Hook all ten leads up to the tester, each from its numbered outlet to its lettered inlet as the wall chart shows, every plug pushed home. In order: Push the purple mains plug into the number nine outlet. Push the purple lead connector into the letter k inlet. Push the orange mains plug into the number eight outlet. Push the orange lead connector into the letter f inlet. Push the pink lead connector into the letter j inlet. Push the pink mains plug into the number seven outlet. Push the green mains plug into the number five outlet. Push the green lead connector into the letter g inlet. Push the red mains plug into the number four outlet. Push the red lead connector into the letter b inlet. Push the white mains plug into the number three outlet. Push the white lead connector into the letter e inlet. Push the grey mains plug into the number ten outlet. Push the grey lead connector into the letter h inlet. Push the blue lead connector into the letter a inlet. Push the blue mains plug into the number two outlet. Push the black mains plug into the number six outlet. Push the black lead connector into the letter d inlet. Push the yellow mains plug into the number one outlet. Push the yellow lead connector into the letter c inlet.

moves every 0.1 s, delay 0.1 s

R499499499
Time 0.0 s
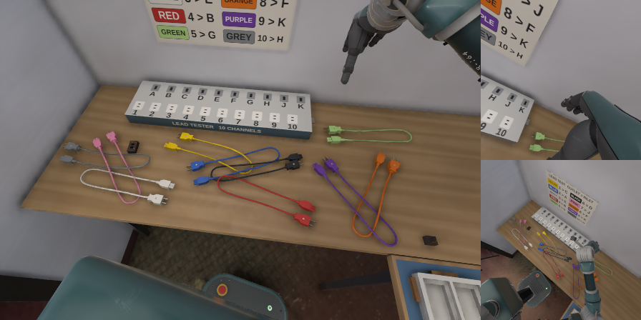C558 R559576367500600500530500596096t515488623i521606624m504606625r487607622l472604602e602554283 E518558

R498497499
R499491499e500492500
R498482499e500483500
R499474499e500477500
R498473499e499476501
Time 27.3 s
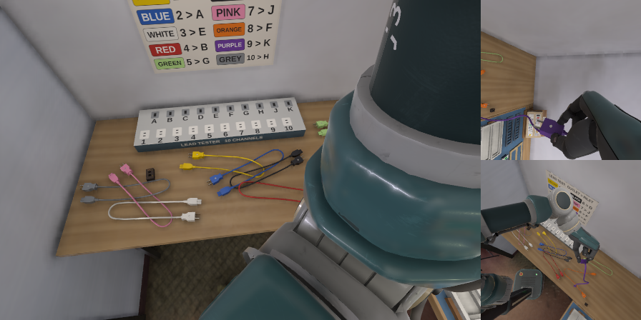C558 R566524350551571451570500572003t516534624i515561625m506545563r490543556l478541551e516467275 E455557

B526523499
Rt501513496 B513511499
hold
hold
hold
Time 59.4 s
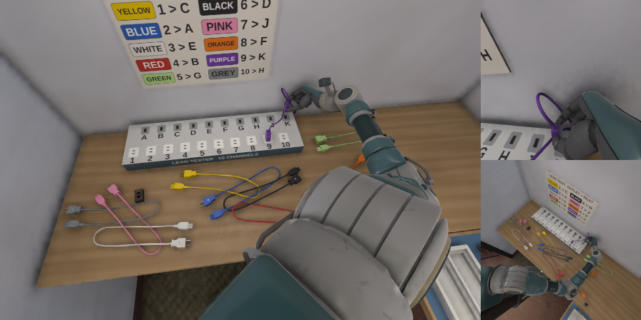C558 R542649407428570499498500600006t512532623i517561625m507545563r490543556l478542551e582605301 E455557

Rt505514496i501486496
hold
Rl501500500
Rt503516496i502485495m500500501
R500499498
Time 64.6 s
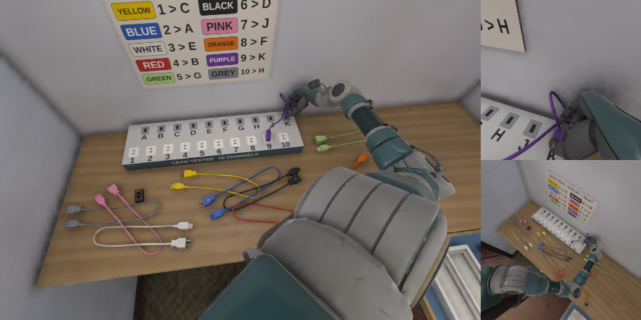C558 R543651404446584492486500599013t515527624i515567626m506543574r490541566l478539560e585599304 E455557

R501498500t500505500i500494500
Rt500505500i500494500
R500499499t500505500i501494500
R500503497t500504500i501494500
R499506496t500505500i500499500
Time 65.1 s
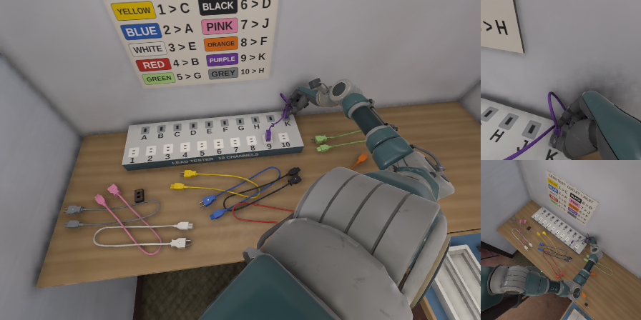C558 R543651405446584492486500599003t515534625i516560626m506543574r490541566l478539560e585599304 E455557

R499508496500500499500t500507498i501490497l501500499
R499511495t502523491i504475489m500500497r500500497l501500498
R500513495t504537480i508460478l501500497
R500515494t505540478i509458475m500500497r500500497
R499518494m500500497r500500497l501500497
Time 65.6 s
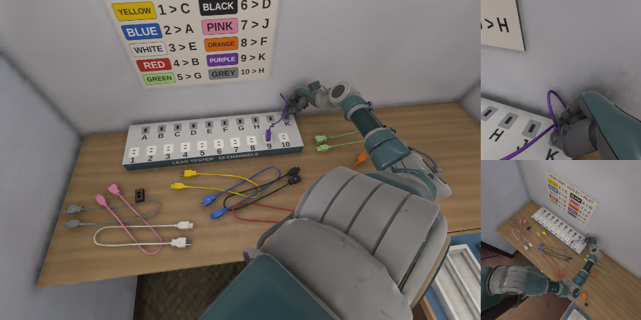C558 R543652405446584494486498599000t517536624i517559626m506544572r490540564l479539558e585600304 E455557

R499521493m500500497r500500497
R500521491m500500497l500500498
R499518489m500500497r500500497l500500498
R499517488
R499517488t503534480i509454474m500500497r500501497l500501498
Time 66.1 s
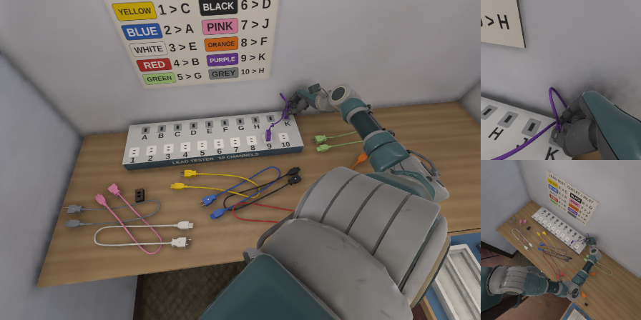C558 R543653405445584495487497599000t517541623i516564627m507544567r490540560l479539554e584601304 E455557

hold
Rm500500497r500501498l500501498
R499516490
hold
R499515491t503531482m500501499r499501499l500501499
R499511494498500499500t501520489i506462483m500500502r500500501l500500501
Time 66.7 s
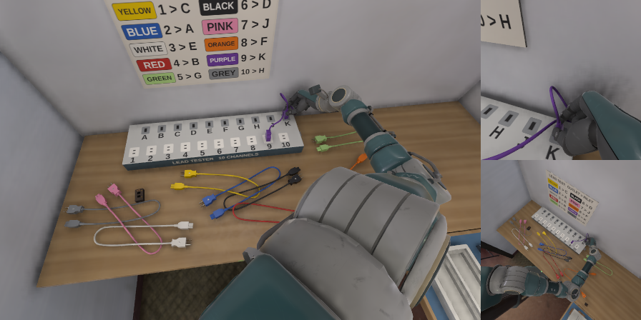C558 R543653404445584496487496599000t517543622i516566627m507544563r490541557l478541552e585601302 E455557

R499505497500500500500t499497499i502486495m500499504r500500504l500499503
R499501500t498481502i500504498m500499509r500499508l501498507
R498498502t498479502i499509499m500500506r500499507
R499496501t498479502i499511500
R499496500t499491501i499507500m500500502r500500502l500500502
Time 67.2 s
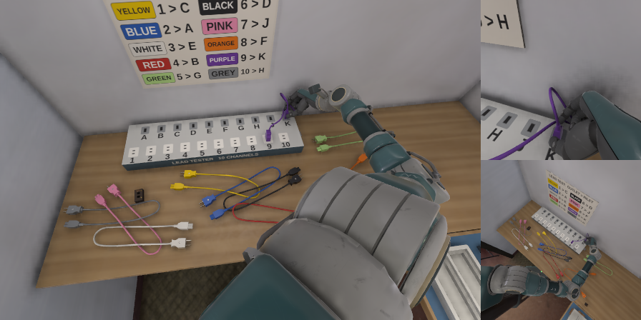C558 R543653405445583496487496599016t515525624i516570625m507543571r490540564l479539558e584601302 E455557

Rt500499500i500501500m500500503r500500502
Ri500499500l500500501
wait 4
R499500499
hold
hold
hold
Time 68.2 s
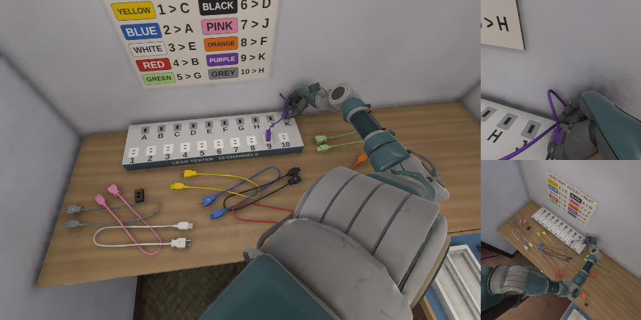C558 R543653405445584496487496599022t515521624i515572625m507543574r490540566l479539559e584601302 E455557

R507485496t500494500i500506500
R514470493
R518459483
R516457473
R513456462
